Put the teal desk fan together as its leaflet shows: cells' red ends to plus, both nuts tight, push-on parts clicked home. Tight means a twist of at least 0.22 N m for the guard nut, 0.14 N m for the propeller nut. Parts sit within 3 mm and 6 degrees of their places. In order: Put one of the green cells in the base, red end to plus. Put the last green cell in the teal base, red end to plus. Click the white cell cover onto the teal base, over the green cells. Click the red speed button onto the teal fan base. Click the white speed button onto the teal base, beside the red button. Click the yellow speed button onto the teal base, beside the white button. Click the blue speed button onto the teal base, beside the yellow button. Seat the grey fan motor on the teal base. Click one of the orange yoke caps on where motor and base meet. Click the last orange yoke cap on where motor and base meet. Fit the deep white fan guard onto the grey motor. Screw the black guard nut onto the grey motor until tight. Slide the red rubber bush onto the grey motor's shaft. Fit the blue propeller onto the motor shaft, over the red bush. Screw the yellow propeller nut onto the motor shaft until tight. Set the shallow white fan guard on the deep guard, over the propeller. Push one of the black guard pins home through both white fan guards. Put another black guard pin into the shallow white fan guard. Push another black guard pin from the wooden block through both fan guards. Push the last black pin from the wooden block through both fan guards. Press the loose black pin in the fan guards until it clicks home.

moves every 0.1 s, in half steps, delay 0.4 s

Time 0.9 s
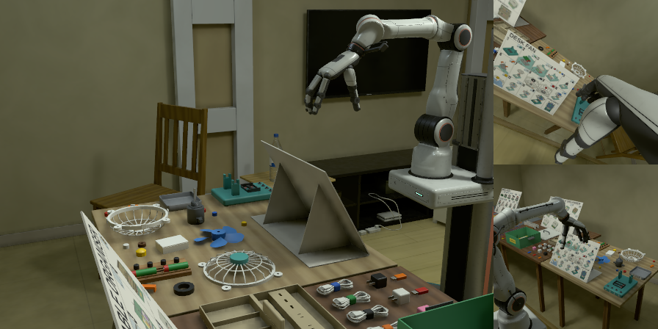C515 R577568690501600500405501469136t521485675i530648677m506649678r482650673l460647646e698511755

R502460500e500460500
R502460502e500460500
R500462502e500460500
R500470502e500460500
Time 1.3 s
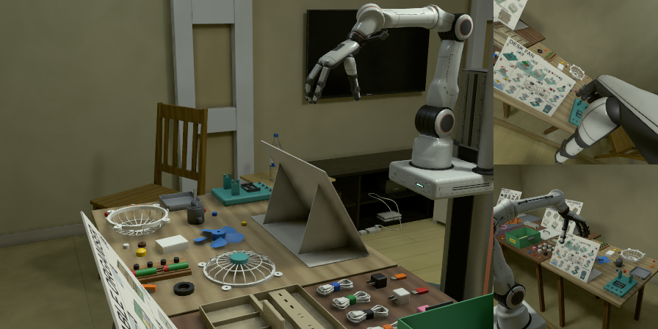C515 R577559691501600500405501469136t521485675i530648677m506649678r482650673l460647646e698502755

R500484502e500474500
hold
hold
hold
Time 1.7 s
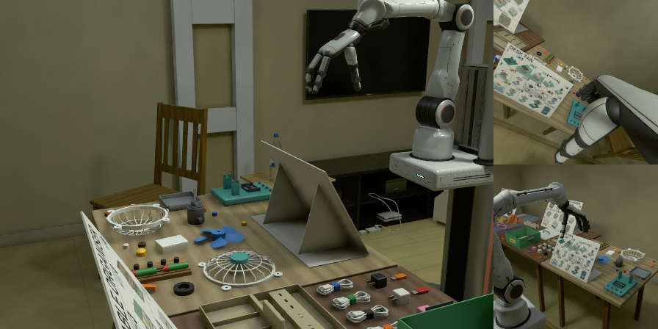C515 R577550690501600500405501469136t521485675i530648677m506649678r482650673l460647646e698493755

hold
hold
B502502500
B506507500
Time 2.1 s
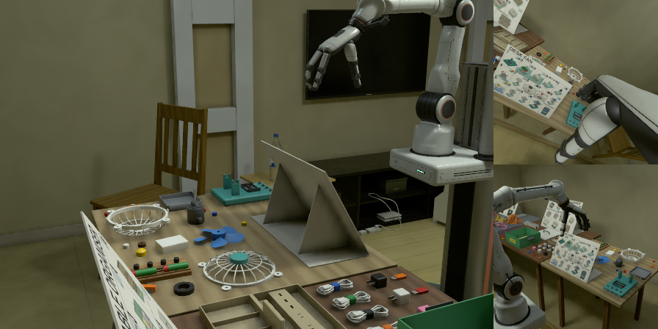C515 R577548691501600500405501469136t521485675i530648677m506649678r482650673l460647646e698490755

B511515500
B517523500
B523530500
B528536500
B532541500
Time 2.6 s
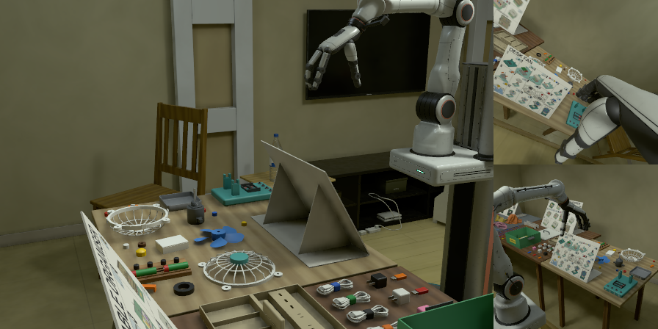C515 R576548689500600500405500469136t521484675i530648677m506649678r482650673l460647646e697490751

B535545500
B538549500
B540553500
B542555500
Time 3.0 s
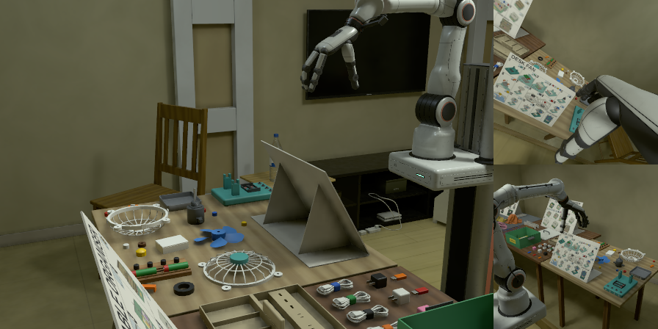C515 R571548675500600500405500469136t521484675i530648677m506649678r482650673l460647646e692490738

B543555500
B542554500
B540552500
B538549500
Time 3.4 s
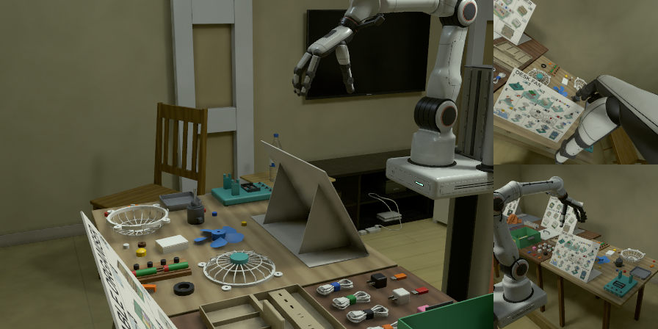C515 R562548649501600500405500469136t521484675i530648677m506649678r482650673l460647646e683490713

B536546500
B532541500
B528536500
B523530500
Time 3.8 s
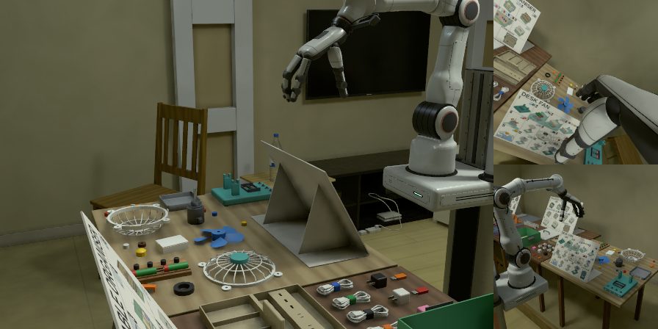C515 R552548621501600500405501469136t521484675i530648677m506649678r482650673l460647646e673490685

B517523500
B511515500
B506507500
hold
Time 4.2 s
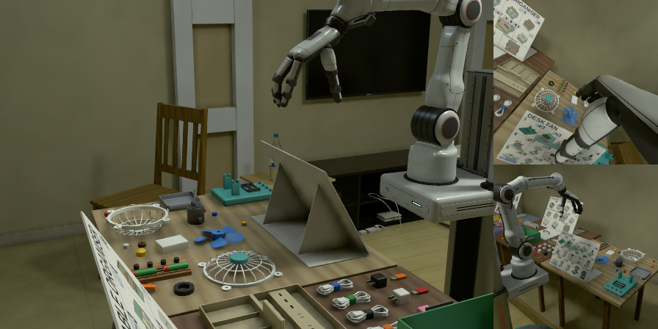C515 R544548599501600500405501469136t521484675i530648677m506649678r482650673l460647646e665490664

hold
hold
hold
hold
